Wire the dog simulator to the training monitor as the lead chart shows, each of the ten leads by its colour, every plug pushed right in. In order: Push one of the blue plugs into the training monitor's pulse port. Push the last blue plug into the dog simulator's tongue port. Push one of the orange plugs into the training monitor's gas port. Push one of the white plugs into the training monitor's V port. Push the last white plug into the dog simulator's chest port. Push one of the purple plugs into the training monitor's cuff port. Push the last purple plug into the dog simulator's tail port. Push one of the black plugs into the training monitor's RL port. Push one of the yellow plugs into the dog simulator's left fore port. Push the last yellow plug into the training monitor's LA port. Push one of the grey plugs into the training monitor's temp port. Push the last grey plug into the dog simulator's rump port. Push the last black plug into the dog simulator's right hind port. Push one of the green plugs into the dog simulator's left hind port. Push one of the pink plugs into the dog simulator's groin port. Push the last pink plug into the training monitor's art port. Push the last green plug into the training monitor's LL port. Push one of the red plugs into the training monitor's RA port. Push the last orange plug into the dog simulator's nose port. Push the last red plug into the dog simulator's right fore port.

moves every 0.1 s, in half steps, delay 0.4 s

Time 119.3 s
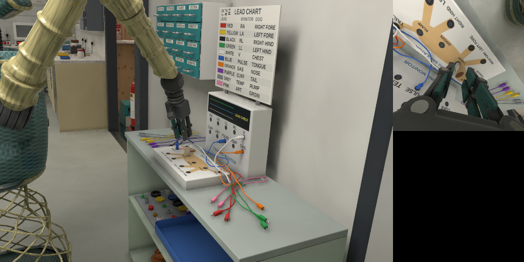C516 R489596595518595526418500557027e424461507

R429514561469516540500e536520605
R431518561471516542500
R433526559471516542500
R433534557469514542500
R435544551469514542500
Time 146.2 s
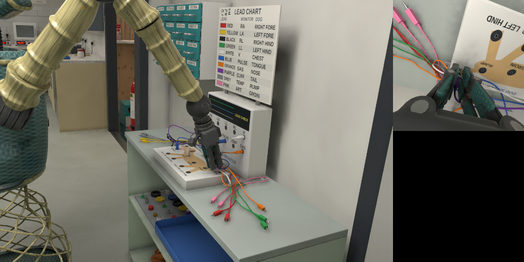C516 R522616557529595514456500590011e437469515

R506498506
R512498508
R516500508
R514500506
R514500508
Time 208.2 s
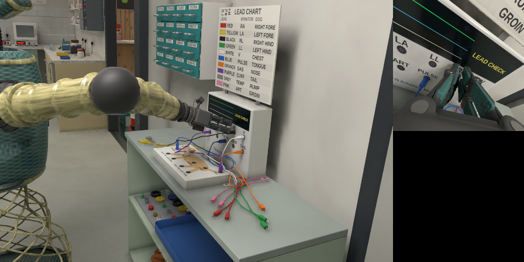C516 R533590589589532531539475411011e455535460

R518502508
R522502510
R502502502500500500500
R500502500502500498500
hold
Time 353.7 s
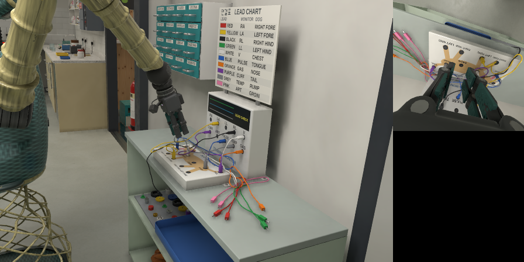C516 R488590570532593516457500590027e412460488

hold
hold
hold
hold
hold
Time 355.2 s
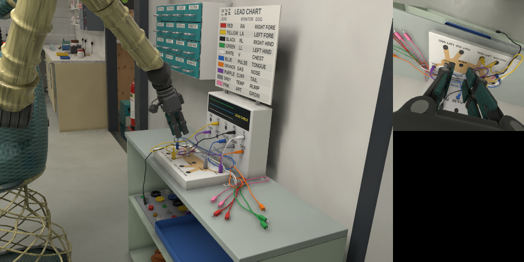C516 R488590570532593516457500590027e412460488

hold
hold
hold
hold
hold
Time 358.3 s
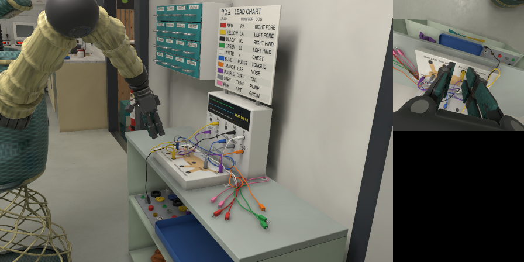C516 R464596577532595506460507592027e431491463

R459572539478508490500e537492689
R459578535482506486500e529506686
R459582533488504480500e523526686
R462588531498500476500e523546668
R466592527512498474510e530566638
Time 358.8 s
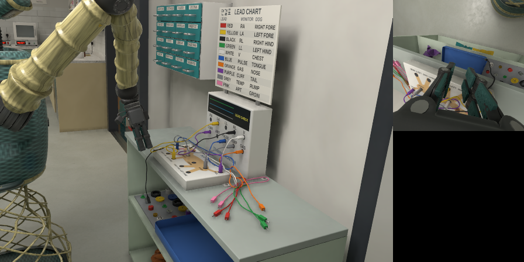C516 R452615589534592480470530590027e444477511

R466598525524496480500e542588605
R468598524530496486519e555604571
R474600524532498492500e563620543
R480602524534498497500
R496596520532498500500
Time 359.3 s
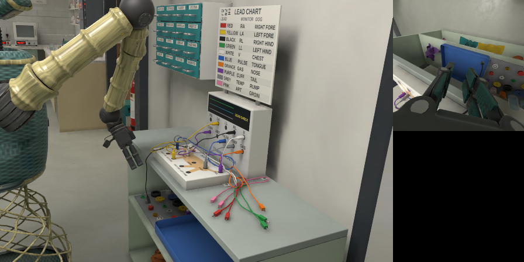C516 R441642599552583480480535592037e454491565

R516582518526500502500
R526560512516500502500
R526540508508500500503
R520524504502500500503
R514514500
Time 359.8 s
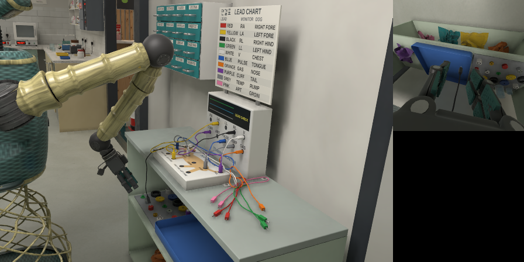C516 R437666604555583502480511597048e467518572

R508506500
hold
hold
hold
hold
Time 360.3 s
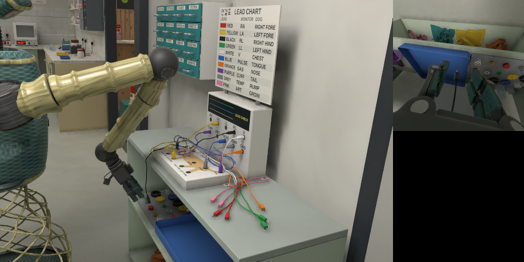C516 R443675606555584506480506598051e473530569

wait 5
R498500500
hold
hold
R502500500500500500494
R510508502498500502500
R518516504496502506487
R526522506494504508500
R528524506492504508497e496494510
R526522506492502508500e496494510
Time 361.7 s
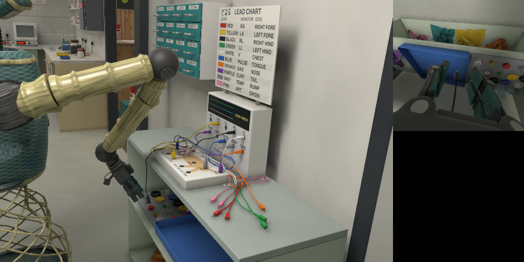C516 R443676606554584506480506598046e473530569

R520516506494502508500
R510508502
R504502500
hold
hold
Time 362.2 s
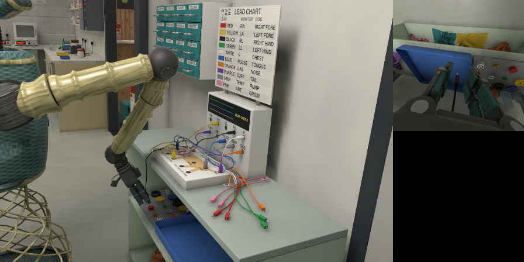C516 R450682608548588499482511598034e472529570

hold
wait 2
R500500500498500500466
hold
R498498500500500500500
hold
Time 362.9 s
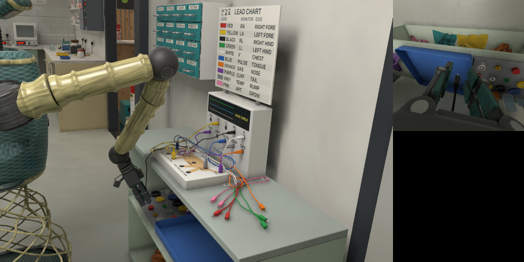C516 R451683608547588499482511598034e472529569

R500500500
hold
hold
hold
R486484496
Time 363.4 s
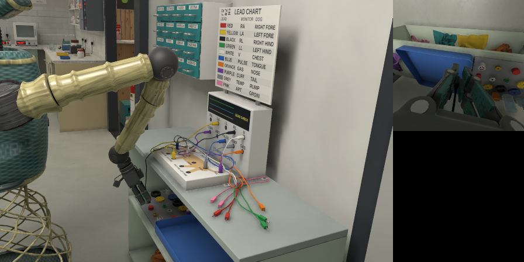C516 R451682608547588498482512598011e472529570

R470466492
R454446489
R444432483498500500500
R446420479492496502500
R456410475486492504500
R482406470480488506500
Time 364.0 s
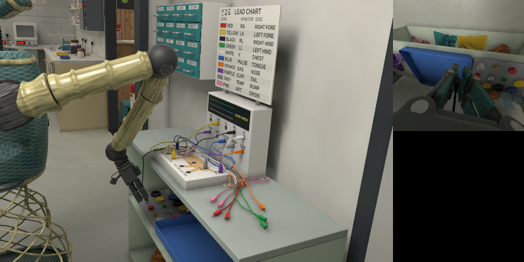C516 R445676606547588498482511598011e471524569

R513406464476484510500
R537408461478480516500
R549412457482480518500
R551414453488480520500
R549414451492478522500
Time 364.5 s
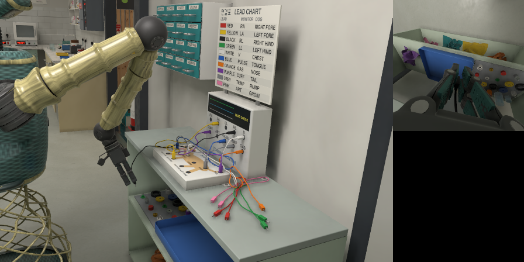C516 R437651599544589491472523593011e459497563

R547414449498476520500
R549416447504476518500e439460327
R547418447508476516500e447488313
R549422449510476514500e449512311
R551426453512476512500e453536319
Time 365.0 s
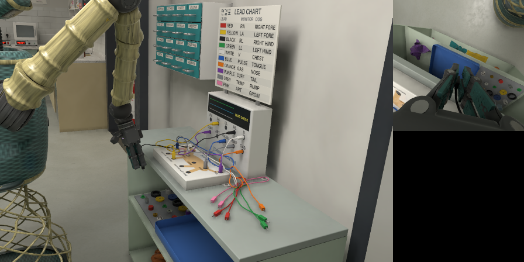C516 R449630587530595489450525583011e445474536

R555428455514476508500e455556327
R569432463516474504500e466572345
R582442473518474502500e484582376
R590476481514480500500e507576422
R588516487510488498500e529560468
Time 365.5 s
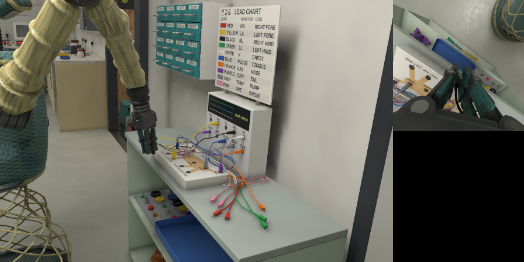C516 R463606572517598507428508569011e427477476

R570540493504494498500e536540497
R548546495
R526540498
R510532500
R504524500
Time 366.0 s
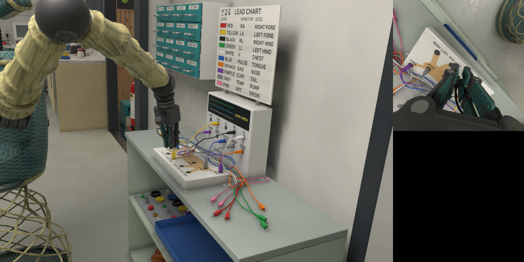C516 R484602567514597521418499557011e428493457

R502516500
R500508500
hold
hold
hold
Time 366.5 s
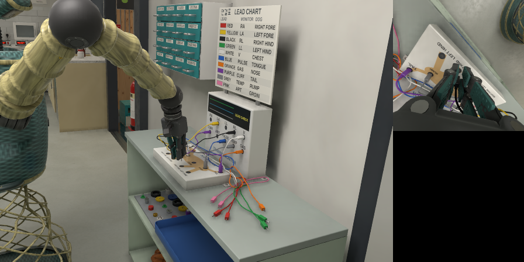C516 R489611566514597521418500557011e434497460

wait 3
R500502502
R498506502502500498500
R498508502e502508494
R498506502e504508498
R498506504
R498506504
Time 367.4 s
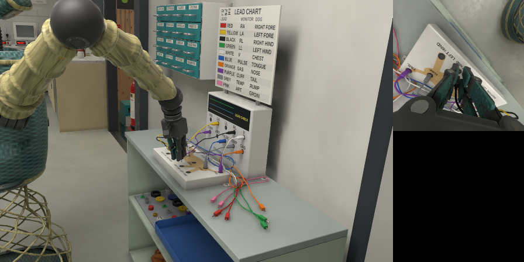C516 R489612566514597521418500557011e435497461

R500504502
R500504500
R500506500
R500506500
R500504500
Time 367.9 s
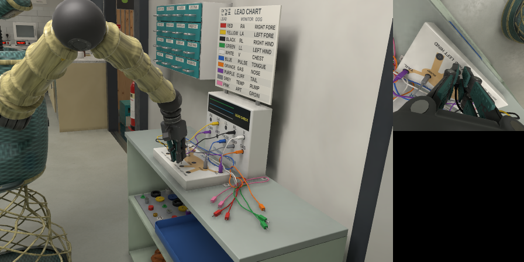C516 R488615567515596522418500557011e436498461

R498504500
R498506502
R500506502
R500504500
hold
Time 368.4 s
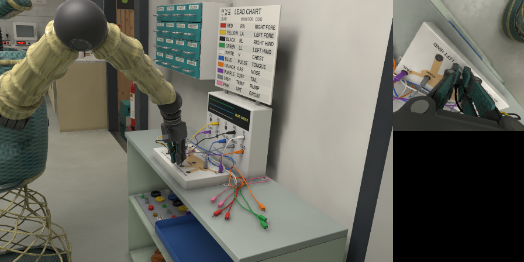C516 R489616567515596522418500557011e436498461

R500504500500500500500
hold
hold
R500506500
R500510500
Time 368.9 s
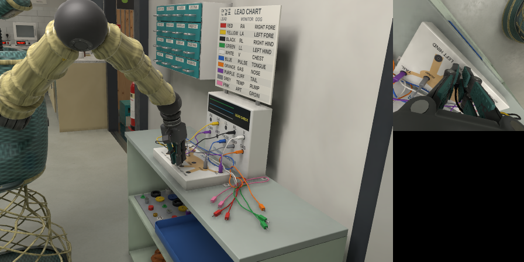C516 R489617567515596522418500557011e436498461

R500514500
R500520500
R500524500
R502502500500500500500
R502502500498500502500
hold
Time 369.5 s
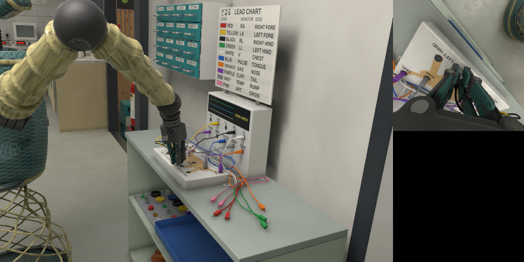C516 R488617567516596523418501557011e436498461

hold
R500502502
hold
hold
R498502502500500502500
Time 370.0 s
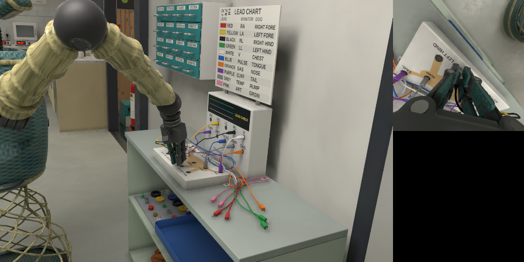C516 R489617567516596523417501556011e436497462

R496500504
hold
hold
hold
hold
hold
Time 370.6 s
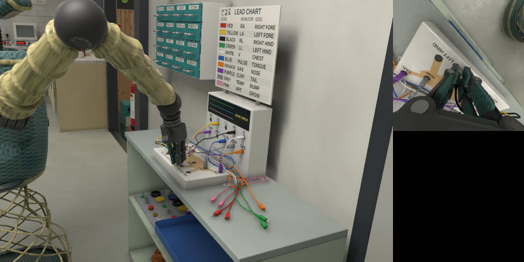C516 R488617567516596522417500556011e436497462

R502500498498500498500
R504500496
hold
R502500498
hold
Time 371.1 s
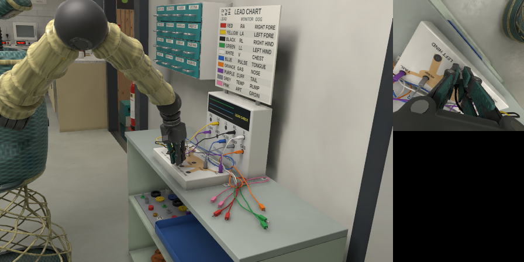C516 R488617567515596523417500556011e436498462

hold
hold
R500498502
R500496502
R500496504
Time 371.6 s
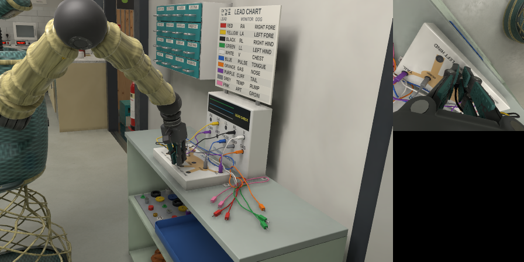C516 R489617566516596522417501556011e436497462

R500498508
hold
R500500504
hold
R498502500
R498506500
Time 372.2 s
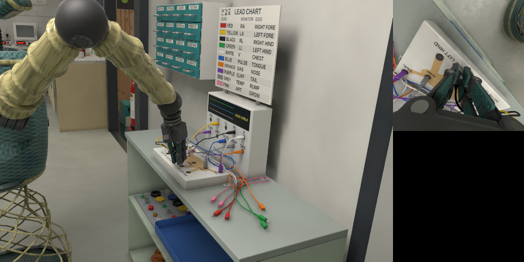C516 R489616568516596522417501556011e436497463

R500506500
R500504500
R500506500
R500508500
R500508500500502502500
hold
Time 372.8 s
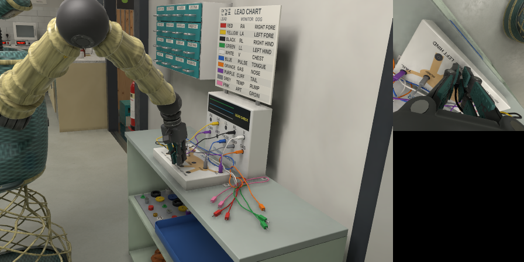C516 R489617568516596522417501556011e437496463

hold
hold
R502508502e506504502
R502512502e508506504
R502514500e508504506
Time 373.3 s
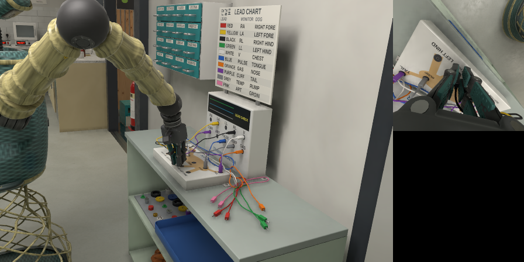C516 R489618568515596522418500557011e437497463

R502516500e508502506
R502520500e510504510
R502524500e510504510
R502502500500500500500e500500502
hold
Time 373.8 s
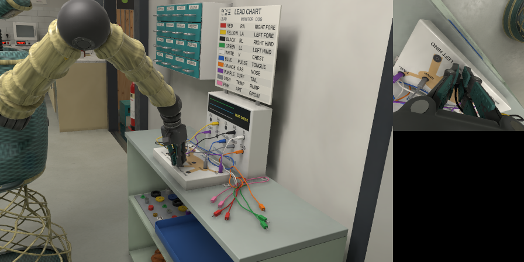C516 R489618568516596523418500557011e438498463

R502502500498500500500
hold
R502502502
hold
R502502500500500500500
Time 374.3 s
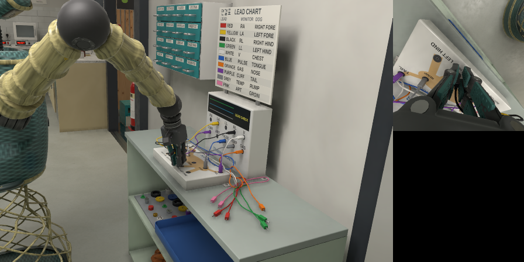C516 R489618568516596523418500557011e438498463

R502502502496500502500
R502500502492500504500
R504500504490500506500
R502498504492502504500
R502500502496502502500
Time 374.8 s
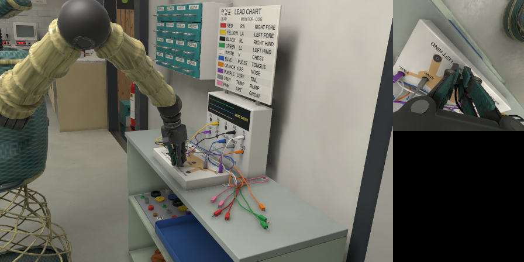C516 R489618568515596522417500556011e438497464

hold
R502504500
R502510500
R502514500
R502518500
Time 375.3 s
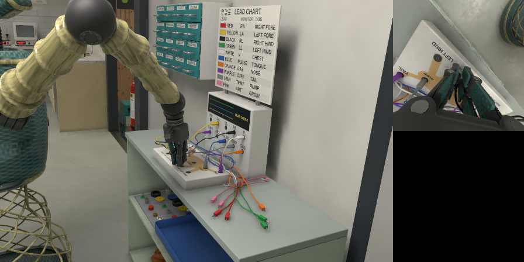C516 R489618568511598516418500557011e440495469

R502520500
R502522502
R500500500500500500500
hold
hold
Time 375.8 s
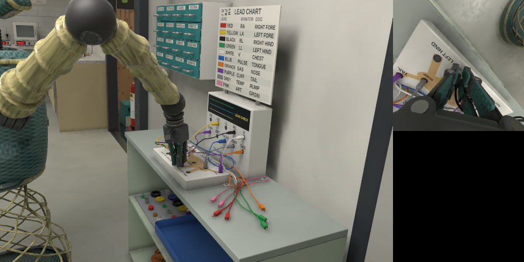C516 R489619568512598516418500557011e441495469

hold
hold
hold
hold
R502500500498500500500
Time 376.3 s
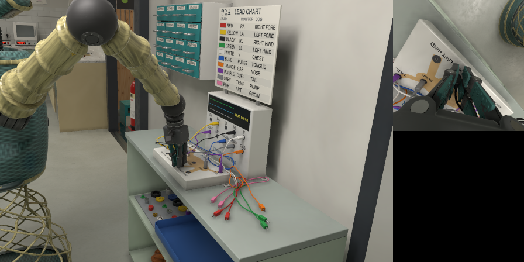C516 R489620568511598517418500557011e440495469

R502500500498500500516
hold
hold
R498500502
R498498502
R498492502
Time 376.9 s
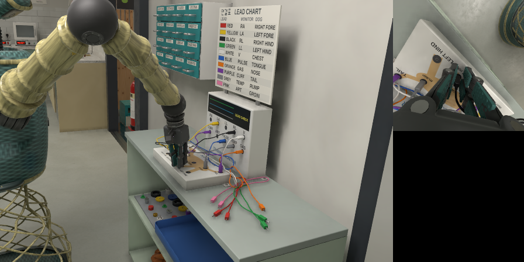C516 R490620568511598516418500557027e441495470

R500486500
R500488500
hold
hold
hold
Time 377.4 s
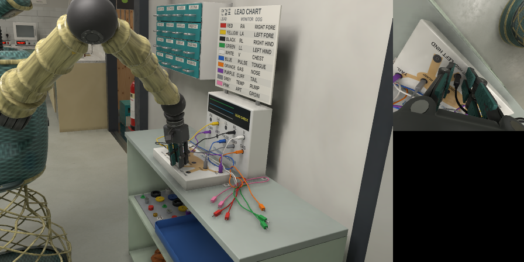C516 R490618568511598516418500557027e440494470

R488490486
R479478468e467502457
R473466444494496498500e453502443
R477460426486490500500
R495462420474480500500
R517468420462470497500e474466508
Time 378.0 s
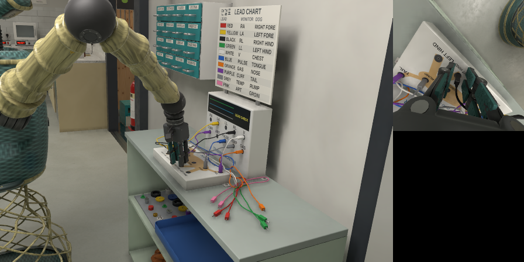C516 R489617567511598516418500557027e438494468

R535474425458468497500e492464530
R547480429458468497500e503460544
R553486433458468497500e511462552
R557492437458468495500e515466556
R563492439458466495500e519470560
